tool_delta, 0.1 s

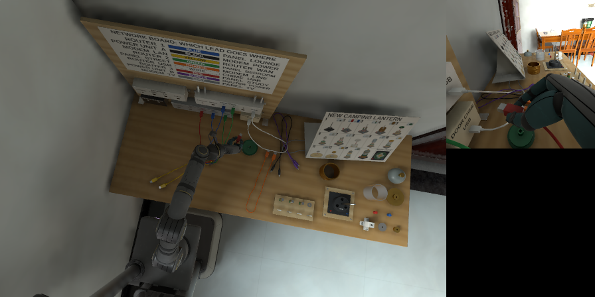R 82 1156 266, 34 65 68, 90 0 -44, 3, tips 14 29 105, 14 51 106, 6 38 53. Base. Camera 1356, 1 98 19, 100 -1 0

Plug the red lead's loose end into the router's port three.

R532486535518501485497t502522491i503478491m500500500
